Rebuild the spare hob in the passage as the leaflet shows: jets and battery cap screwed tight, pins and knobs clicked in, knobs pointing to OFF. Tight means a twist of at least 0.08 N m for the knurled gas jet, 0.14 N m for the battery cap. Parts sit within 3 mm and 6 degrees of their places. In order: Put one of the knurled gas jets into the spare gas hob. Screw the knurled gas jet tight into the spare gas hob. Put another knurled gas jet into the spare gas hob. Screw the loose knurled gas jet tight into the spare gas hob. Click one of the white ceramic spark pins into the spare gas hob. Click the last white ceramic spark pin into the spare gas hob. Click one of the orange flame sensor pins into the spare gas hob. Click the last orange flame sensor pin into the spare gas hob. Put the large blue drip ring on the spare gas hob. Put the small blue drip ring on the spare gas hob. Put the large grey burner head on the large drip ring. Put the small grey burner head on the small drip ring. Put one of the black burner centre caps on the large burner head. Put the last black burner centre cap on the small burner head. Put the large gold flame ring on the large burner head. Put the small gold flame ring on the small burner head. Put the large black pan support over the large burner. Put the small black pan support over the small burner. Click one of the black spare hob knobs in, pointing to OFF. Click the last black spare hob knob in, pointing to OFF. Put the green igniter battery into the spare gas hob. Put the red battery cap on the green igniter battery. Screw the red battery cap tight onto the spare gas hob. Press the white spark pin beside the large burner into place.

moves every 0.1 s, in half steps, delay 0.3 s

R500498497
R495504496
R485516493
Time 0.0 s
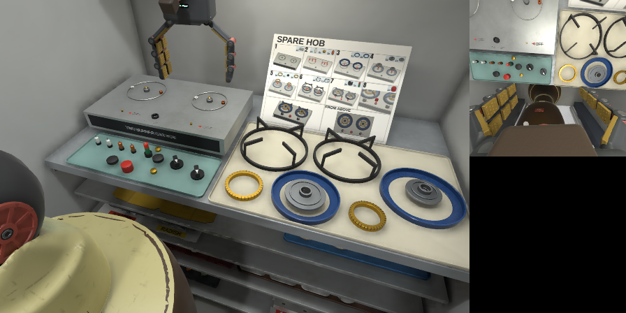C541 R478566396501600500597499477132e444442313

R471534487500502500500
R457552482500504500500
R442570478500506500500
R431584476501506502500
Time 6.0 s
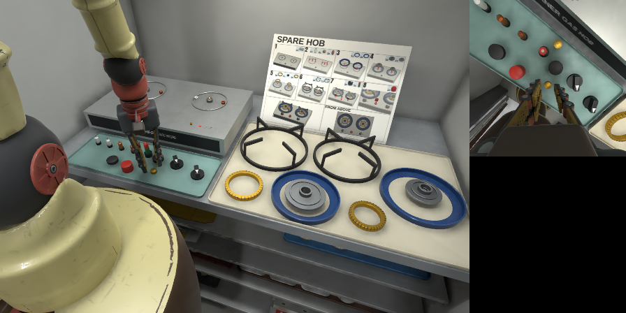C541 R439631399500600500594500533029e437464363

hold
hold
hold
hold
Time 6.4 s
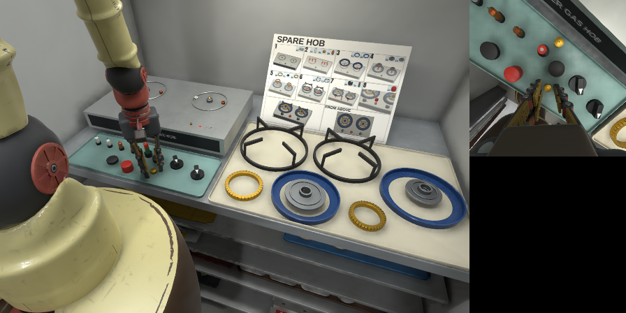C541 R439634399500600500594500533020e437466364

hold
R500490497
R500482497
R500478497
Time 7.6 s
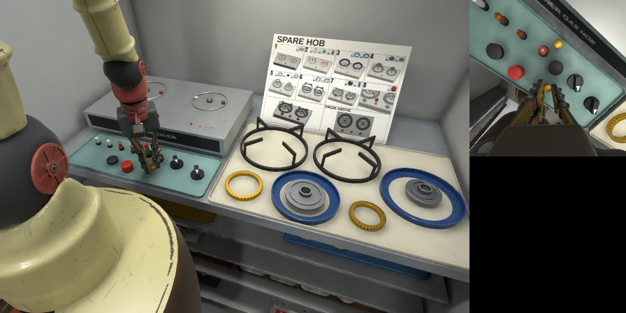C541 R439630399500600500594500533016e437463361

R522446536498472501500
R535440561498458501500
R544440577500446500500
R547446585500440500500
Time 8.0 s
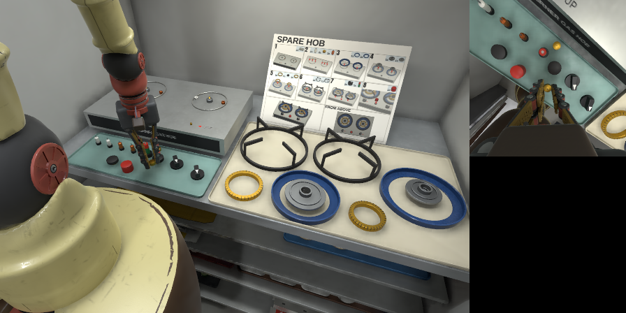C541 R440625401500600501593500537016e437460357

R550458585502438499500
R549472583502438499500
R549482583503438500500
R549486583503438500500
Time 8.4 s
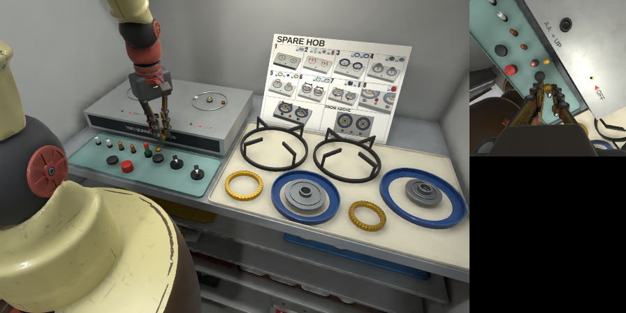C541 R448613416500600500574501568016e441457357

R550486585503438500500
R549488583502438499500
R549488583502438499500
R547488585503438500500
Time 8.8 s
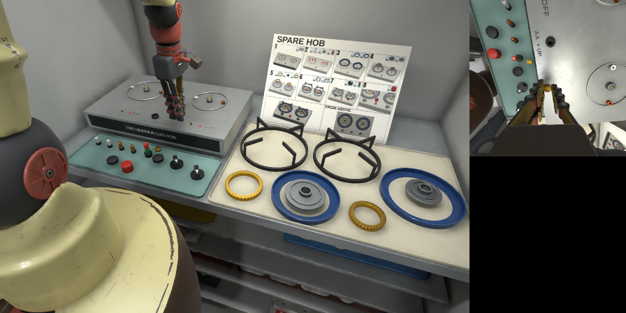C541 R459608436499600499531501595016e447463368

R547488582503440500500
R544490574503446500500
R536490563503454500500
R525490544504468499500
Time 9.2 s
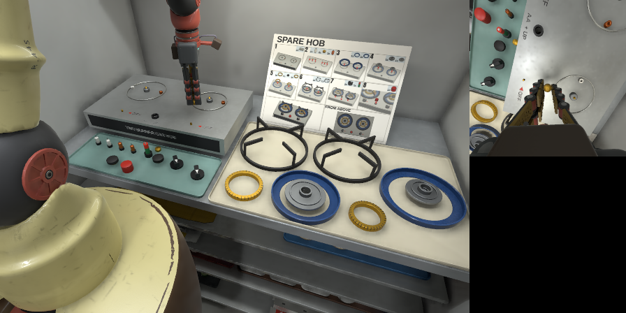C541 R469606455499600499486501599016e452471378

R516492525503480498500
R509494509502490499500
hold
hold
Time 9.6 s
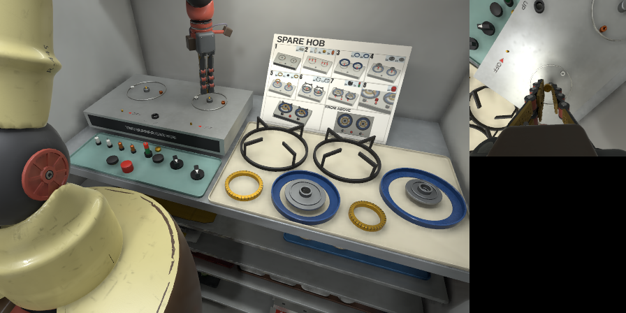C541 R476605467500600500457500590016e455476383

R500498497
hold
hold
hold
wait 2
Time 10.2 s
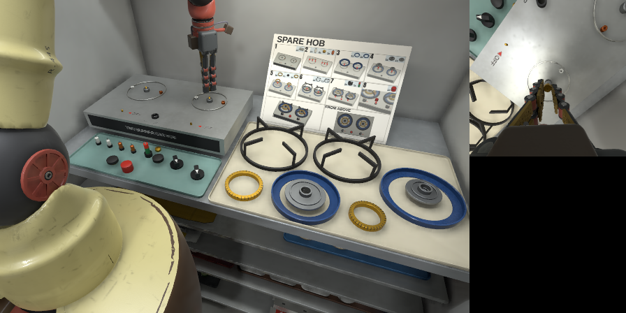C541 R477605468500600500455500589016e455476384

R503508500
R504520502
R504526502
R503522500
R502514499
R500508497
R500506497
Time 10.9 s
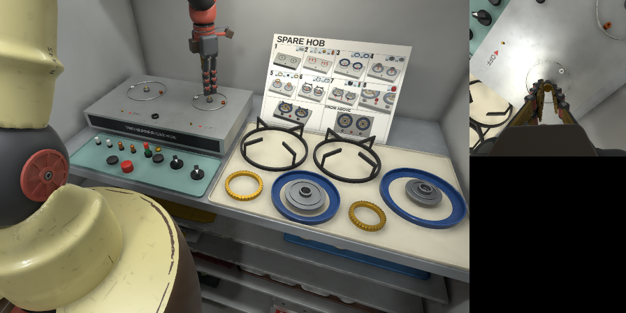C541 R477609469500600500455500589016e456479386

R500506497
R500504497
hold
hold
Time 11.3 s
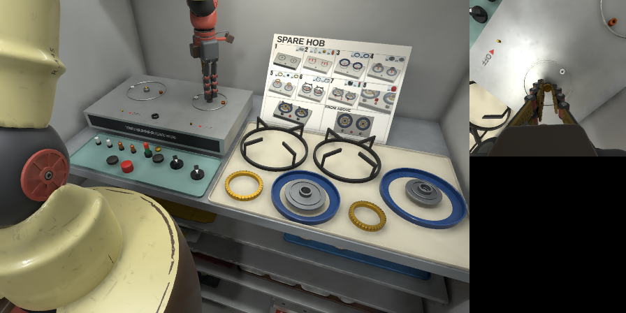C541 R477612469500600500455500589016e456480387

R500504497500546500500
R500504497500594500500
R500504497500616500500
R500504497500618500500
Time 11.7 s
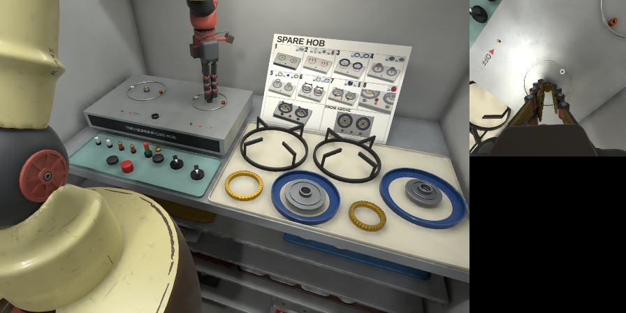C541 R477612469500600500455500589016e456480387

R500504497500618500500
R499504498500618500500
R499504498500620500500
R499502498498620501500
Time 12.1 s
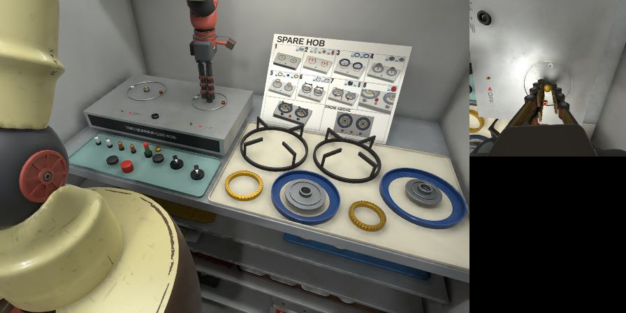C541 R477612469500600500528500596016e456480387

R499502498498618501500
R499502498500618500500
R499502498500618500500
R500502500500618500500
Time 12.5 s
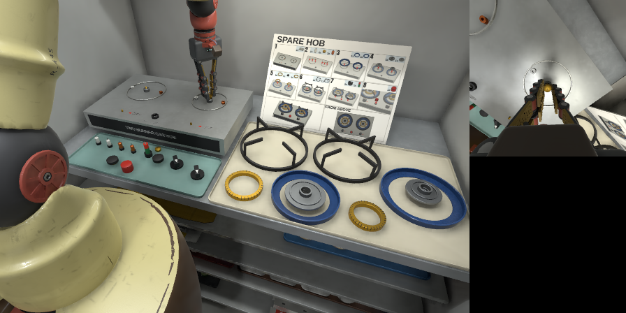C541 R477612469500600500595500531016e456480387

R500502500500618500500
R500502500500618500500
R500502500500620500500
R500502500500620500500
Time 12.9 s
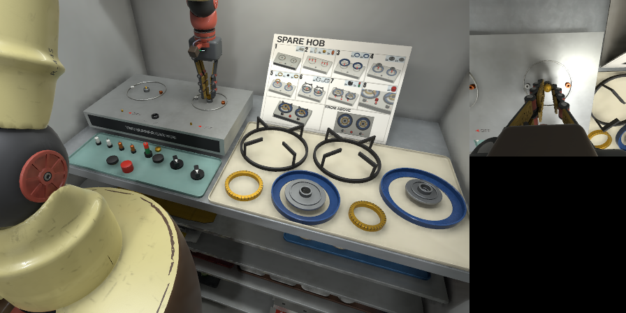C541 R477612469500600500591500459016e456480387

R500502500500618500500
R502502499500618500500
R502500499500618500500
R502500499500618500500
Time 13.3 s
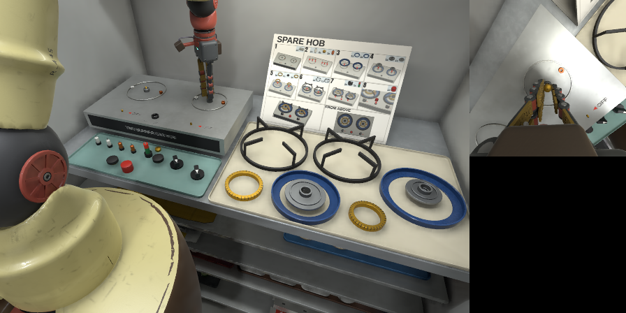C541 R477612469500600500528500404016e456480387

R502500499498618501500
R502500499498618501500
R502500499499620498500
R502500499499612498510
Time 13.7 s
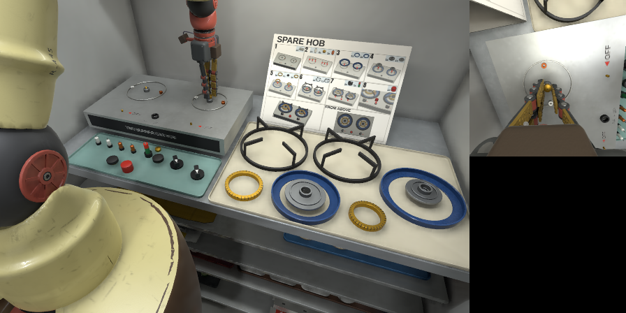C541 R477612469500600501437500422016e456480387

R502500499500570500500
R502500499500528500500
hold
R500498497
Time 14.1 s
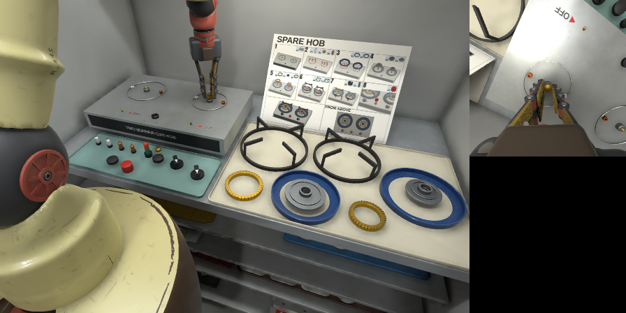C541 R477612469500600500401500484016e456480387

hold
hold
hold
hold
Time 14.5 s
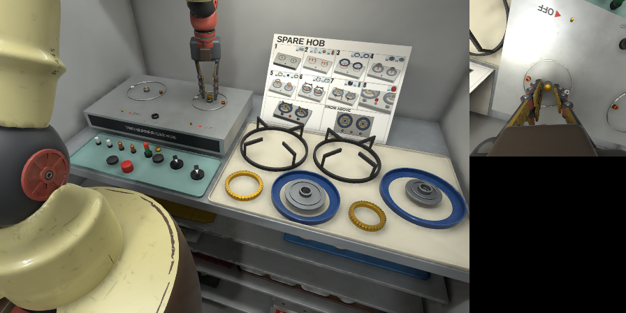C541 R477613469500600500400500497026e456481387

R500496497501452502500
R500496497501406502500
R502496496503386500500
R500496497502386499500
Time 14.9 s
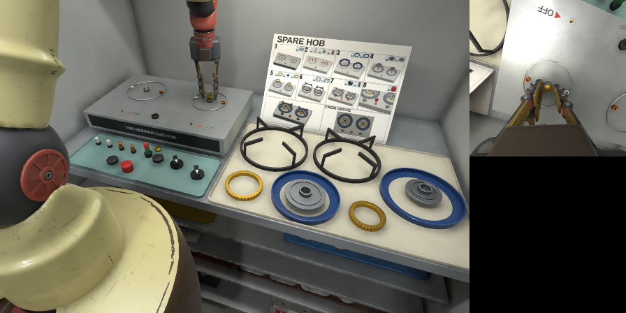C541 R477612469500600500400500497026e456481387

R502496499500386500500
R502496499500384500500
R502498499501384502500
R500496497501386502500
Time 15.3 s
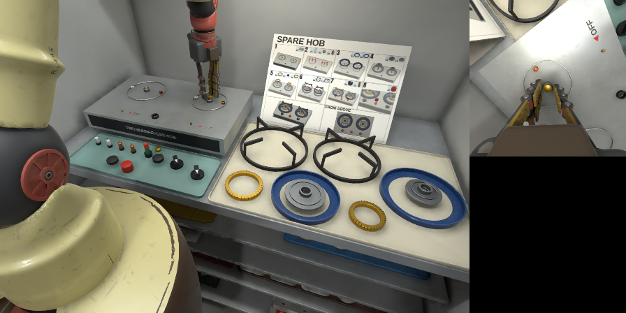C541 R477612469500600500429500429026e456480386

R502496496500386500500
R502496496500384500500
R500496497501384502500
R500496497501386502500
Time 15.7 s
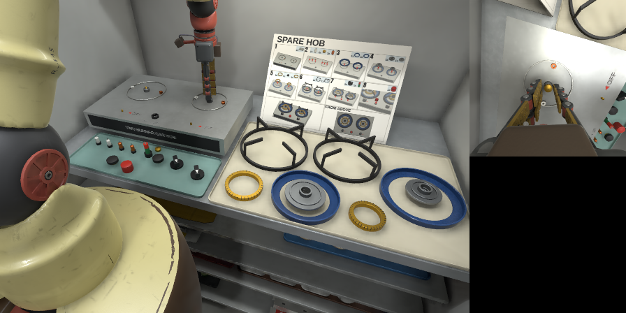C541 R477612469500600500516500401026e456480387

R500496497503386500500
R500496497502384499500
R500496497500384500500
R502496499500386500500
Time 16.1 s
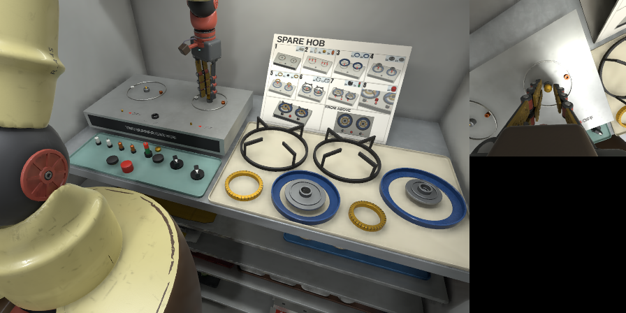C541 R477612469500600500578500438026e456480386

R502498499501386502500
R500496497501386502500
R500496497502384499500
R500496497502384499500
